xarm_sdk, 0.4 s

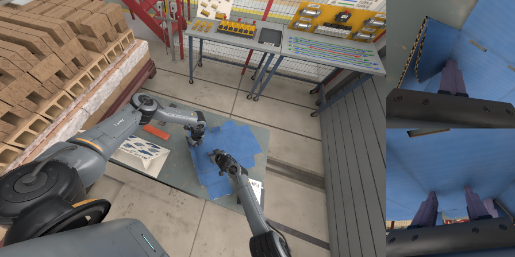R 509 131 21, 29 51 -81, -87 49 0, 50. L 479 258 15, -5 1 -100, 98 -20 -5, 0. Base. Head 41 62. Camera 209 43 893, 36 31 -88, 66 -75 0
right.set_servo_cartesian([509.5, 131.3, 20.6, -179.9, 35.9, -119.3])
right.set_gripper_position(453)
left.set_servo_cartesian([479.0, 257.9, 15.1, -177.1, 0.1, 78.5])
left.set_gripper_position(0)
base.move(0.0, 0.0, 0.0)
head.move(41.3, 61.9)

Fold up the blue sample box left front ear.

right.set_servo_cartesian([507.9, 130.7, 13.0, -179.7, 35.7, -119.4])
left.set_servo_cartesian([501.6, 224.7, 27.9, -178.1, 2.4, 91.1])
left.set_gripper_position(362)
base.move(-0.1, 0.0, 0.0)
